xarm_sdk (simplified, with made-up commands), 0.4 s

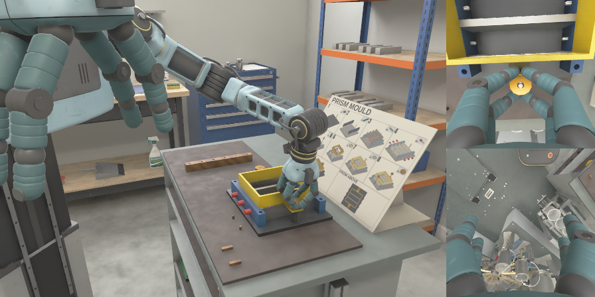R 426 -199 454, 0 0 -100, 0 100 0, 112, tips 19 -66 131, 19 66 131, -19 66 131, -19 -66 131. L 429 391 85, -13 13 -98, 73 68 0, 1, tips 19 8 129, 19 -9 130, -19 -7 129, -19 7 129. Base. Camera 631 -369 539, -44 82 -37, 89 46 -3
right.set_servo_cartesian([425.8, -198.7, 453.7, -180.0, 0.1, 179.9])
right.set_gripper_position(850)
right.move_thumb(18.6, -65.9, 131.2)
right.move_index(18.6, 65.7, 131.2)
right.move_middle(-18.6, 65.7, 131.2)
right.move_ring(-18.6, -65.7, 131.2)
left.set_servo_cartesian([428.8, 391.3, 85.5, -179.8, -10.6, 133.0])
left.set_gripper_position(11)
left.move_thumb(19.2, 8.4, 129.4)
left.move_index(18.6, -9.3, 130.4)
left.move_middle(-18.6, -7.0, 129.0)
left.move_ring(-18.6, 7.1, 129.0)
base.move(0.0, 0.0, 0.0)

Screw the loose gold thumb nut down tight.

right.set_servo_cartesian([425.8, -198.6, 453.7, -180.0, 0.1, 179.9])
left.set_servo_cartesian([428.2, 391.8, 85.8, -169.9, -4.7, 71.2])
left.set_gripper_position(0)
left.move_thumb(18.2, 3.5, 127.4)
left.move_index(18.6, 1.1, 125.6)
left.move_middle(-18.6, 1.4, 125.6)
left.move_ring(-18.6, -1.5, 125.5)
base.move(0.0, 0.1, 0.0)
